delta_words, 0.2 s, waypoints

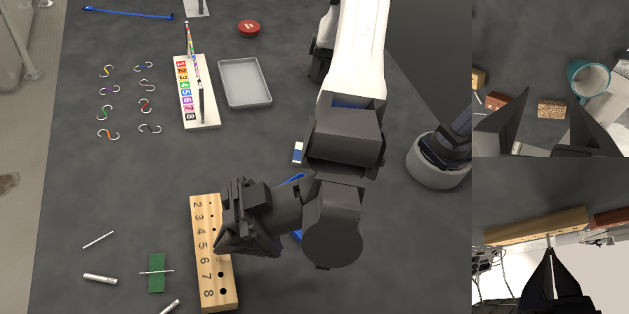R -3 498 240, -85 53 -6, 7 0 -100, 5. L 128 445 11, 2 100 4, 38 3 -92, 75. Camera 560, 3 78 63, 100 -3 0

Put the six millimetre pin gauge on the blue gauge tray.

R right 2 up 26 tipnear 1 cw 1 tipright 5 close 5 L right 0
